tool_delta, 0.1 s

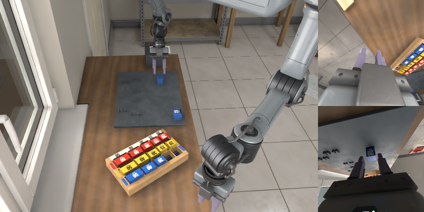R 14 882 1266, 3 82 -57, 100 0 6, 39. L 149 742 439, 0 100 0, -78 0 63, 30. Base. Camera 946, 1 66 75, 100 -1 0

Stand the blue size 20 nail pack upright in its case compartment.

R500501519 L500500500 B500500500
